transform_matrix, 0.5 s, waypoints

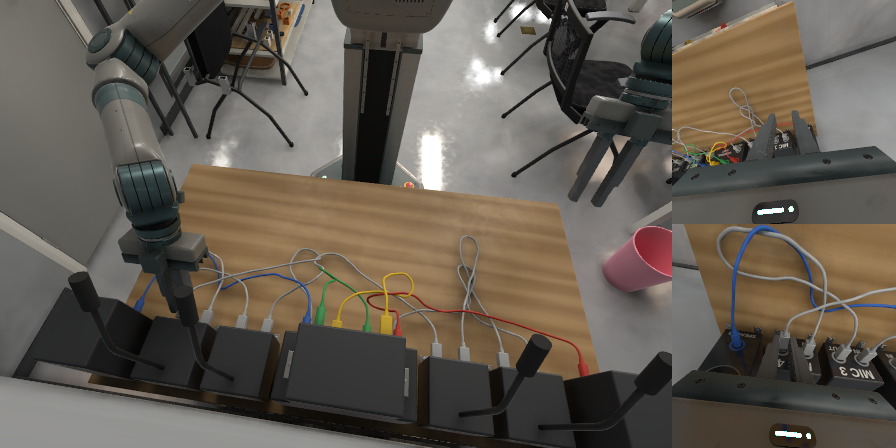R 765 -335 57, 41 0 -91, 1 100 0, 17. L 504 401 189, 45 -8 -89, 18 98 1, 30. Base. Camera 931 -12 693, -52 -7 -85, -13 99 0
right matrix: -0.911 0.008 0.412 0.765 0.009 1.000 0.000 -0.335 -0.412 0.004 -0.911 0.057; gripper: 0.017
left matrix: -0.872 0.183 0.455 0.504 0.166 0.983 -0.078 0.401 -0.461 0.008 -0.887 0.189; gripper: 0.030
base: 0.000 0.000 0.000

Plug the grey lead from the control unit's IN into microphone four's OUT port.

right matrix: -0.910 0.007 0.414 0.780 0.008 1.000 -0.001 -0.335 -0.414 0.002 -0.910 0.056; gripper: 0.000
left matrix: -0.872 0.183 0.455 0.504 0.166 0.983 -0.079 0.401 -0.461 0.007 -0.887 0.189
